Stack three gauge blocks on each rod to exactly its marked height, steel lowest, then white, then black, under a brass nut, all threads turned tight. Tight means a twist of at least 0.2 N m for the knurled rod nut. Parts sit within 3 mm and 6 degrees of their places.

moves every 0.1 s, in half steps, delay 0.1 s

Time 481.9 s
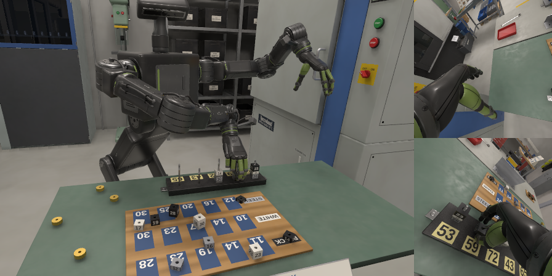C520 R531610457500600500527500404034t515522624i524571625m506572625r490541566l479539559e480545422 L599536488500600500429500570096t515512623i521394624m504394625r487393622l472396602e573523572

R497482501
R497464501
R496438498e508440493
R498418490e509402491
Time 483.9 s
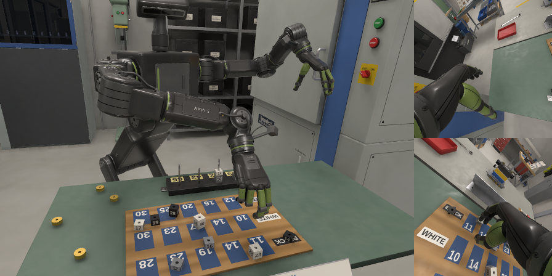C520 R532597385499600500532500405034t515522624i524571625m506572625r490541566l479539559e450529397 L599536488500600500429500570096t515512623i521394624m504394625r487393622l472396602e572522573

R500532442
R499524466
R499512488498500499500
hold
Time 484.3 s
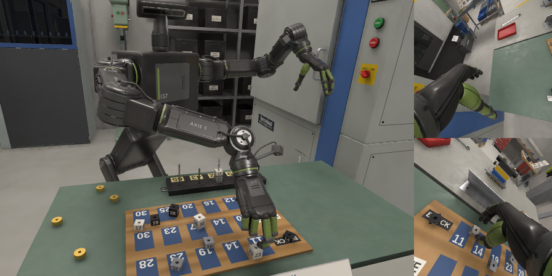C520 R532605371500600501533501405034t515522624i524571625m506572625r490541566l479539559e450534397 L599536488500600500429500570096t515512623i521394624m504394625r487393622l472396602e572522573

hold
hold
R499510502
R499520502
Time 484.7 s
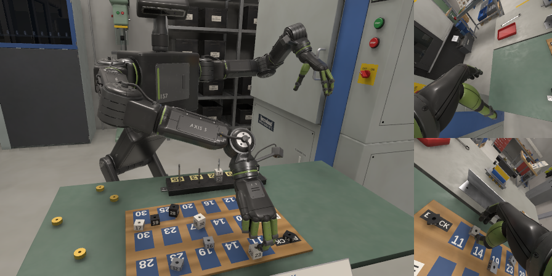C520 R532605371500600500533500405034t515522624i524571625m506572625r490541566l479539559e450534397 L599536488500600500429500570096t515512623i521394624m504394625r487393622l472396602e572522573

R497526501
R497526501t500506500i500495500m500494500
R497526501500498500500t501502500i499500500m500499500
R497518501t501508499i499497500m500496499r500500498l500501499
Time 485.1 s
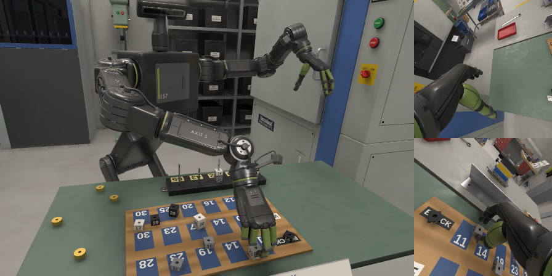C520 R533612371500600500533500406030t515524624i524569625m506569625r490541566l479539559e451538398 L599536488500600500429500570096t515512623i521394624m504394625r487393622l472396602e572522573

R497508501t500504500i500496500m500495500r500499500l500501500
R497502501i500496500m500495500
Rt500497500i500496500m500496500
Rt500497500i500496500m500501500
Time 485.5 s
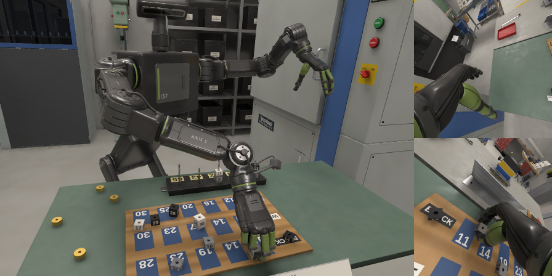C520 R533614371500600500534500406022t515528624i524566625m506565625r490540566l479539559e451539399 L599536488500600500429500570096t515512623i521394624m504394625r487393622l472396602e572522573

Rt500503500i500499500m500499500
Rt501511498i500497499m500496498r500501498l500500499
Rt501518496i499495498m500492497r500500497l500500497
Rt502518494i499492497m499491496l501500497
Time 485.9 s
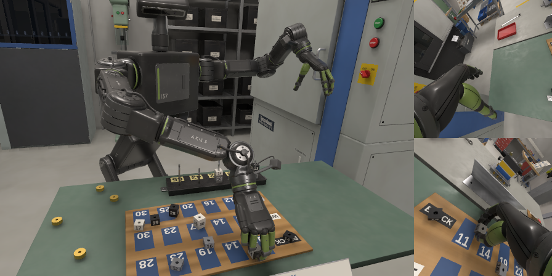C520 R532614371500600500534500406021t515528624i524564625m506564625r490540566l479539559e451539399 L599536488500600500429500570096t515512623i521394624m504394625r487393622l472396602e572522573

R498496499t501517495i499491498m499490497r500500497
R497484501r500500497l501501498
R498470508l500501498
R498458532i499491497r500500497l500500498
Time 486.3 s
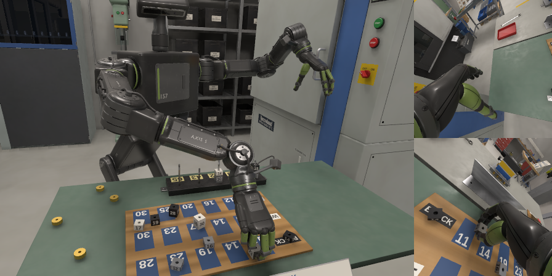C520 R532613371500600500534500406019t515530624i524564625m506564625r490540562l479540556e451538398 L599536488500600500429500570096t515512623i521394624m504394625r487393622l472396602e572522573

R495452560500502500500l500500498e500470496
R494452580
R495458591500502500500i499492497r500501497l500501498
R498462595500502500500
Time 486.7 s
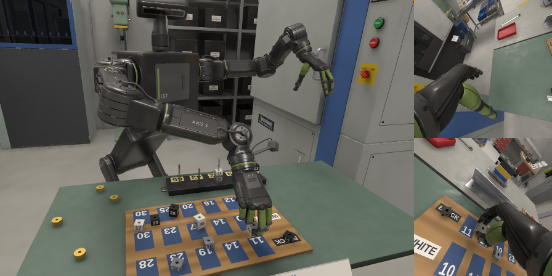C520 R532604383500600500533500405019t515529624i524563625m506563625r490540559l479540553e450533397 L599536488500600500429500570096t515512623i521394624m504394625r487393622l472396602e572522573

R497464597500502500500
R496468598e530484512
R495470600502502501500r499501499l500501499e536484518
R496470598e541490520 Le501496498
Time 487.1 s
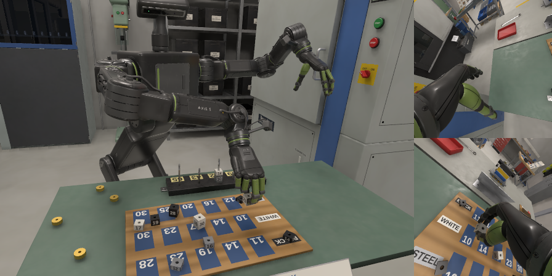C520 R532596404500600500531500405019t515529624i524563625m506563625r490541557l478541552e454530399 L599537488500600500429500570096t515512623i521394624m504394625r487393622l472396602e572523573

R496472598500502500500e544490524
R494480599r500502499
R496472598500502500500
R495478600502504501500
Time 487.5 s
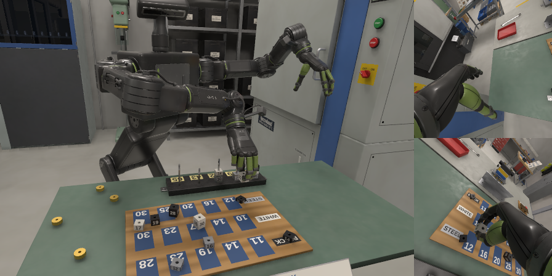C520 R531591425500600500530500405019t515529624i524563625m506563625r490542556l478542551e464528404 L599537488500600500429500570096t515512623i521394624m504394625r487393622l472396602e572522573

R495482600e559486547
R496486598e559458553
R496490589500502500500e555460556
R496500567e541486544
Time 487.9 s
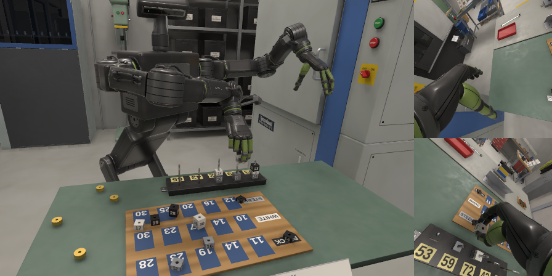C520 R531587447500600500528500404019t515529624i524563625m506563625r490543556l478542551e476524414 L599536488500600500429500570096t515512623i521394624m504394625r487393622l472396602e572522573

R497506538e522514524
R497508516
hold
hold
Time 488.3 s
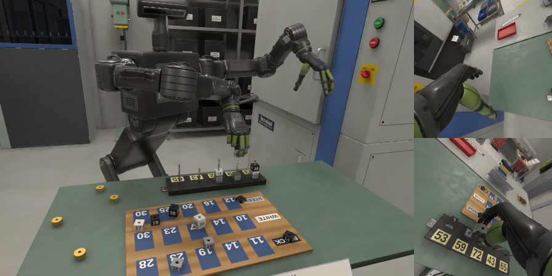C520 R531588457500600500527500404019t515529624i524563625m506563625r490543556l478542551e482524420 L599537488500600500429500570096t515512623i521394624m504394625r487393622l472396602e573522573

hold
R497506501500498500500
R497514501500496500500
R498516499
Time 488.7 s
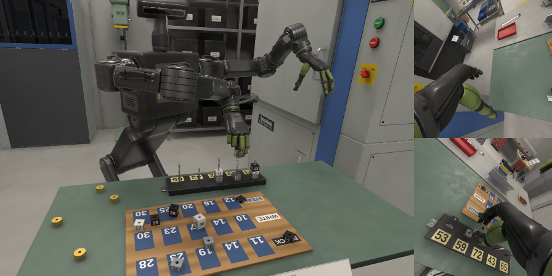C520 R531589457500600500528500404019t515529624i524563625m506563625r490543556l478542551e482525420 L599536488500600500429500570096t515512623i521394624m504394625r487393622l472396602e572522573

R498516499e500524500 Le500500500
R498522499e501532503
R497532501e499540502
R497542501e500540504
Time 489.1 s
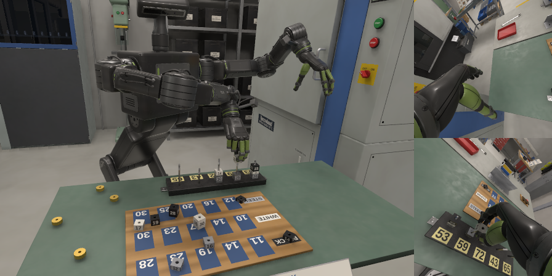C520 R531593458499600500529500404019t515529624i524563625m506563625r490543556l478542551e482529420 L599536488500600500429500570096t515512623i521394624m504394625r487393622l472396602e572522573

R498546499e499544506
R498534499
R496522498t500513496i499494498m500493497
Rt500504499i500498500m500498499
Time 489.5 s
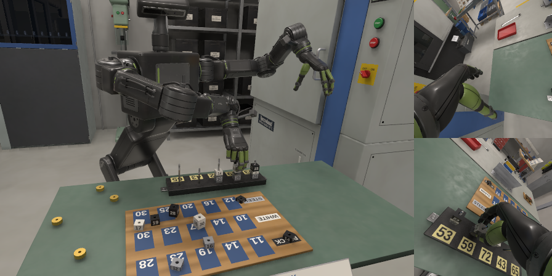C520 R531603458499600500529500404019t515529624i524563625m506563625r490543556l478542551e481538421 L599536488500600500429500570096t515512623i521394624m504394625r487393622l472396602e572522573

Rt500499500i500501500m500501500
R497498501t500497500i500503500m500503500
Rt500495500i500505500m500505500
Rt500494500i500507500m500508500r500498504l501498503
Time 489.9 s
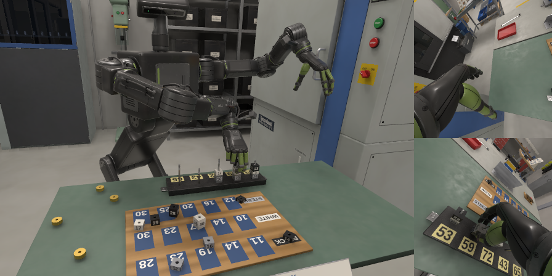C520 R531604457500600500529500404022t515527624i524565625m506565625r490543556l478542551e481538421 L599536488500600500429500570096t515512623i521394624m504394625r487393622l472396602e572522573

Rt500496500i500505500m500506500l501497504
Rm500503500r500498507l500499504
Rr500500504l500499503
Rr500500503
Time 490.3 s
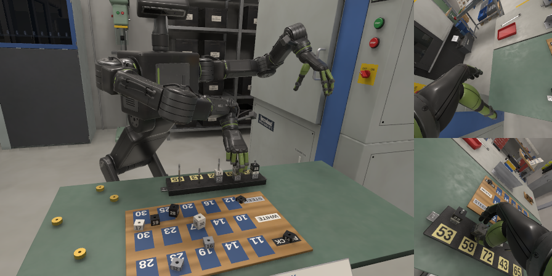C520 R531604458500600500529500404034t515522624i524571625m506572625r490541560l479540554e481538421 L599536488500600500429500570096t515512623i521394624m504394625r487393622l472396602e572522573

Rr500500502l500500502
Rr500500502l500500502
Rr500500502
Rr500500502l501500502
hold
R498494499r500499501
R497480501
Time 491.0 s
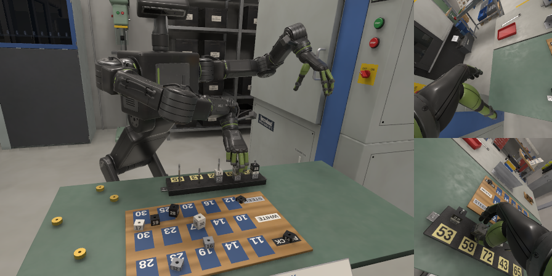C520 R531604458500600500529500404034t515522624i524571625m506572625r490541565l479539559e481538421 L599536488500600500429500570096t515512623i521394624m504394625r487393622l472396602e572522573

R496462498
R496440494500496500500e498456490
R496430485500490500500e491444482
R498454463500484500500e474458467
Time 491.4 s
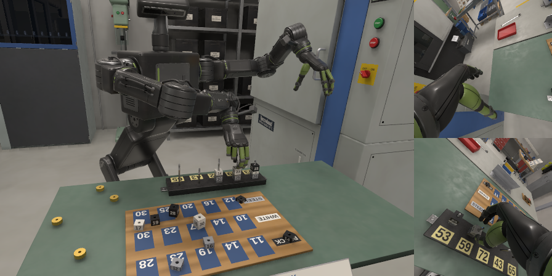C520 R531596457500600500530500405034t515522624i524571625m506572625r490540566l479540559e481533420 L599536488500600500429500570096t515512623i521394624m504394625r487393622l472396602e572522573

R498490441500480500500e458480455
R498526423500474500500e445498449
R499550415500470500500e437510447
R498564419500468500500e440516455
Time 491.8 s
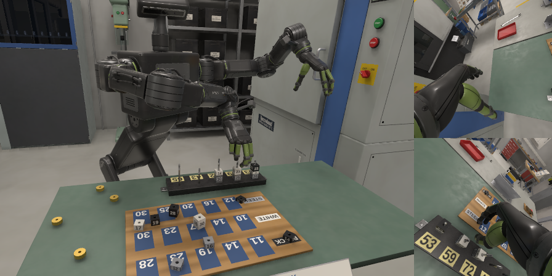C520 R531593445499600500544500410034t515522624i524571625m506572625r490540566l479540559e472528410 L599537488500600500429500570096t515512623i521394624m504394625r487393622l472396602e572522573

R498564428499470497500
R498548445499478497500
R497532465500486500500
R499514484500492500500
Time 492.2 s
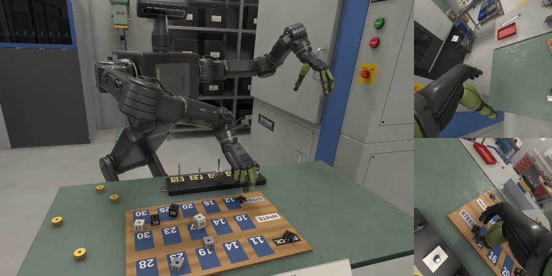C520 R531607429500600500563500422034t515522624i524571625m506572625r490540566l479540559e459532402 L599536488500600500429500570096t515512623i521394624m504394625r487393622l472396602e572522573

hold
hold
hold
R497508501
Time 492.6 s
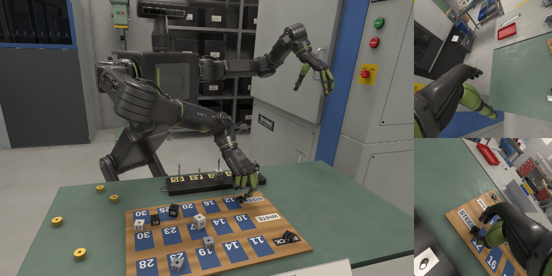C520 R531608428500600500565500424034t515522624i524571625m506572625r490540566l479540559e458532401 L599536488500600500429500570096t515512623i521394624m504394625r487393622l472396602e572522573

R498516504
R498522504
R499524502t500506500i500495500m500494500
R497524501t500501500i500500501m500499500
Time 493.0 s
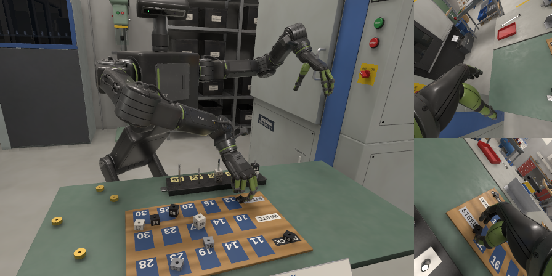C520 R531612428500600500565500424034t515522624i524571625m506572625r490540566l479540559e459535402 L599536488500600500429500570096t515512623i521394624m504394625r487393622l472396602e572522573

R497518501t501507499i499498500m500496499r500500499
R498508499t500504500i500496500m500495500r500501500
Rt500503500m500495500
Rt500504500i500496500m500496500r500500501
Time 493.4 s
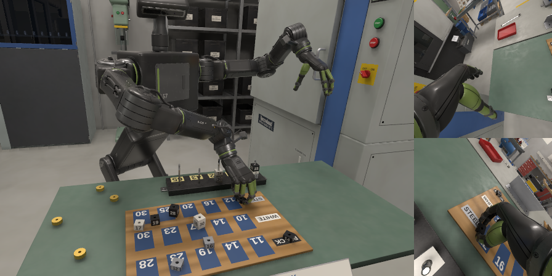C520 R531615429500600500565500424025t515526624i524567625m506566625r490540566l479540559e459537402 L598536488500600500429500570096t515512623i521394624m504394625r487393622l472396602e572522573

Rt500505500i500496500m500496500
Ri500496500
Rt501503500m500499500
Rt501508498m500498498r500500499
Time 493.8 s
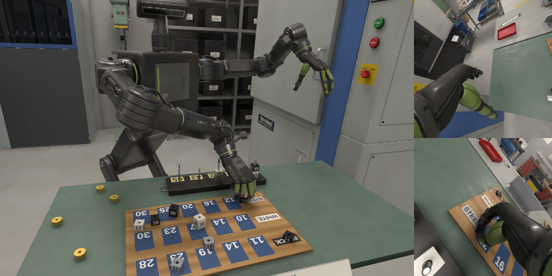C520 R531615429500600500565500424022t514526625i524563625m506563626r490540566l479540559e459537402 L599536488500600500429500570096t515512623i521394624m504394625r487393622l472396602e572522573

Rt502515496i499496498m500494497r500500497l500500498
Rt502520494i499494498m500492497
Ri499493497r500500497l501500497
R497500496t502520494i499492498m499492497r500500497
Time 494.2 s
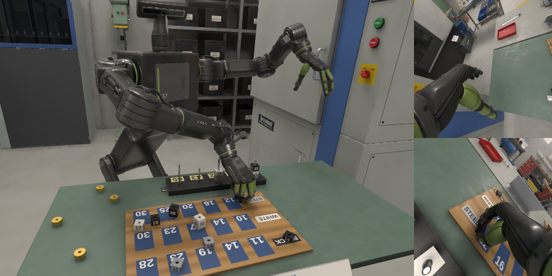C520 R531615429500600500565501424019t514528624i524562625m507562625r490540563l479540557e459537402 L599536488500600500429500570096t515512623i521394624m504394625r487393622l472396602e572522573

R496490498m499491497r500500497l501501498e501488498
R497474501498502499500r500500497l500500498
R497450519498510499500i498491497r500500497l500500498
R497432538499518497500
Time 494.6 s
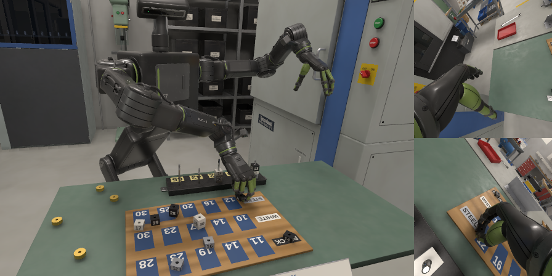C520 R531612429500600500564500423019t515529624i524563625m506562625r490540560l479540555e460535402 L599537488500600500429500570096t515512623i521394624m504394625r487393622l472396602e572522573

R498428555501526498500t502518495r500501497l500501498e541474525
R498432564500530500500e554476535
R497438570499530502500e560484545
R497444574500530500500i499492498r499501499l500501498e559490549
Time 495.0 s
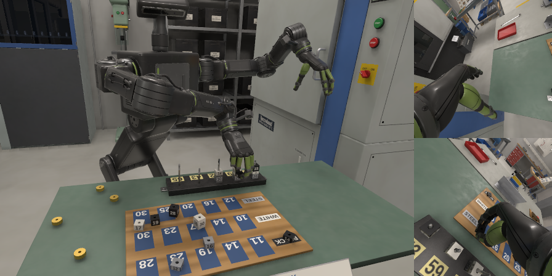C520 R531597441501600499547499412019t515528624i523562625m506562625r491541557l479541552e468530407 L599537488500600500429500570096t515512623i521394624m504394625r487393622l472396602e572522573

R498454572502528501500e557488552
R497470565502524501500e551490551
R496490545500516500500t501517495m500492496r500501499e533502536
R498504523500510500500t501516496i499492498m500492497e518516522
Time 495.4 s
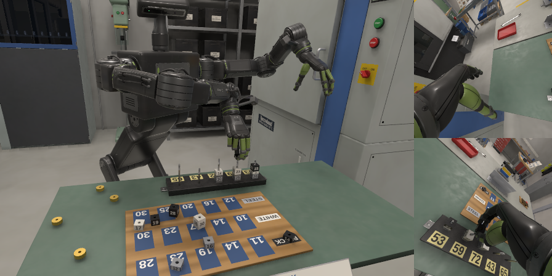C520 R531589456500600500529500404019t515528624i523563626m506562625r490541557l478542551e479528418 L599536488500600500429500570096t515512623i521394624m504394625r487393622l472396602e572522573

R496508509i499493498m500493497r500502499e508516511
Rt501515496e503504504
hold
Rt501514496
